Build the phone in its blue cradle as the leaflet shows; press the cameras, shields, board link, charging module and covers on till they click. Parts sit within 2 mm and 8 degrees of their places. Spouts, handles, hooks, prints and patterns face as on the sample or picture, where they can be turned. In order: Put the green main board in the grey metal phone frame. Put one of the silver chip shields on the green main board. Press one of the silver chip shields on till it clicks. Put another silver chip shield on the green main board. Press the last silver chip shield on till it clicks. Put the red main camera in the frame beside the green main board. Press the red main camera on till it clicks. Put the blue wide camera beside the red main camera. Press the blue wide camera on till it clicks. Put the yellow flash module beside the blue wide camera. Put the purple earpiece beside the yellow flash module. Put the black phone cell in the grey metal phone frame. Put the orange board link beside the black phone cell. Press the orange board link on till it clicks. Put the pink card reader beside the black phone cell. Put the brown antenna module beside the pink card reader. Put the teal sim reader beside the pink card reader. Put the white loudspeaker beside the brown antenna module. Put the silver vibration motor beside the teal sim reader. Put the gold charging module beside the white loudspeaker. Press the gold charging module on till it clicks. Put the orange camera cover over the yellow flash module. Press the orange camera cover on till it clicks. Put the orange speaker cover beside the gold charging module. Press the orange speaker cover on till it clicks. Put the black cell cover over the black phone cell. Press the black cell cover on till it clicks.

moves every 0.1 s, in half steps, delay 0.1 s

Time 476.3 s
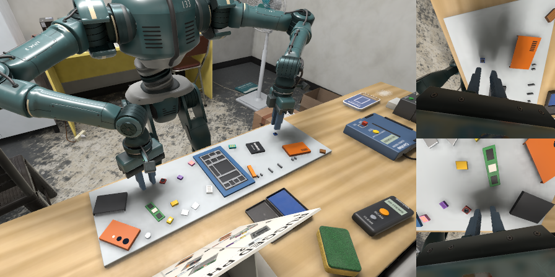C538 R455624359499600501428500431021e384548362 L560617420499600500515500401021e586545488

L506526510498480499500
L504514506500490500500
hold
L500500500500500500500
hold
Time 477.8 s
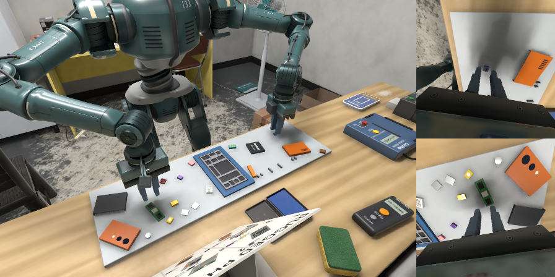C538 R461621345499600500414499450021e389548360 L561623423499600500530500405021e586547490

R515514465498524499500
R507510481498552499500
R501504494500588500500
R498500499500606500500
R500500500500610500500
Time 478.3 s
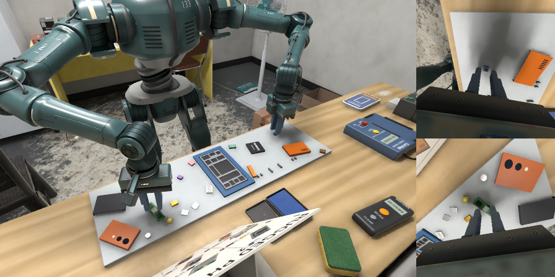C538 R463623339499600501400499499021e394550359 L561623423499600500530500405021e586547490

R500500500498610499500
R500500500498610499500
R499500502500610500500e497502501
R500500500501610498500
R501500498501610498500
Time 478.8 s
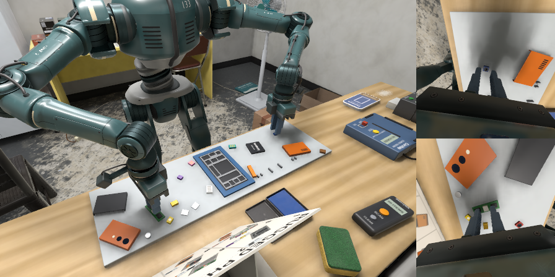C538 R464623339500600500444500583021e393552360 L561623423499600500530500405021e586548490

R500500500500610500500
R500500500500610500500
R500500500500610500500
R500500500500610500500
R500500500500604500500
